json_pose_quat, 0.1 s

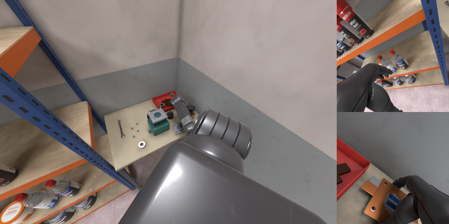R 236 -685 23, -3 -4 -100, -49 -87 5, 96, tips 15 -13 122, 24 106 124, 6 106 125, -10 40 66, -21 39 60. L 329 198 143, 0 0 -100, -100 8 0, 96, tips 15 12 123, 21 -106 124, 4 -106 125, -13 -107 122, -28 -104 102. Base. Head -58 47. Camera 31 -69 716, 36 -57 -74, -85 -53 0
{"right": {"position": [0.236, -0.685, 0.023], "rotation": [0.024, 0.967, -0.252, -0.009], "gripper": 0.096, "thumb": [0.015, -0.013, 0.122], "index": [0.024, 0.106, 0.124], "middle": [0.006, 0.106, 0.125], "ring": [-0.010, 0.040, 0.066], "little": [-0.021, 0.039, 0.060]}, "left": {"position": [0.329, 0.198, 0.143], "rotation": [0.001, -0.677, 0.736, -0.002], "gripper": 0.096, "thumb": [0.015, 0.012, 0.123], "index": [0.021, -0.106, 0.124], "middle": [0.004, -0.106, 0.125], "ring": [-0.013, -0.107, 0.122], "little": [-0.028, -0.104, 0.102]}, "base": [0.000, 0.000, 0.000], "head": [-1.013, 0.827]}

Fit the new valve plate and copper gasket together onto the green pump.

{"right": {"position": [0.236, -0.686, 0.023], "gripper": 0.092, "thumb": [0.015, -0.009, 0.123], "index": [0.024, 0.097, 0.125], "middle": [0.007, 0.100, 0.125], "ring": [-0.010, 0.041, 0.066]}, "head": [-1.012, 0.826]}
